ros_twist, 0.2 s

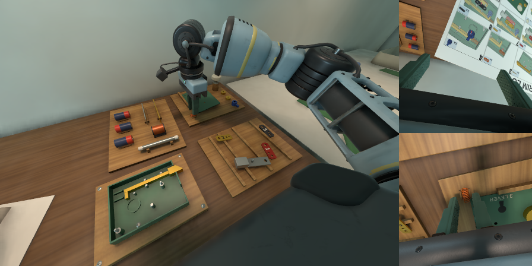R 582 -192 46, 0 0 -100, 100 0 0, 23. L 397 300 317, 41 0 -91, 0 100 0, 110. Base. Head -27 48. Camera 228 -36 339, 60 -31 -74, -45 -89 0

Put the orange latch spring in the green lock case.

right_twist: {linear: {x: 0.000, y: -0.001, z: -0.032}, angular: {x: 0.10, y: 0.00, z: -0.08}}
right_gripper: {position: 0.023}
left_twist: {linear: {x: 0.000, y: 0.000, z: 0.000}, angular: {x: 0.00, y: 0.00, z: 0.00}}
left_gripper: {position: 0.110}
cmd_vel: {linear: {x: 0.000, y: 0.000}, angular: {z: 0.00}}
head: {pan: 0.00, tilt: 0.00}
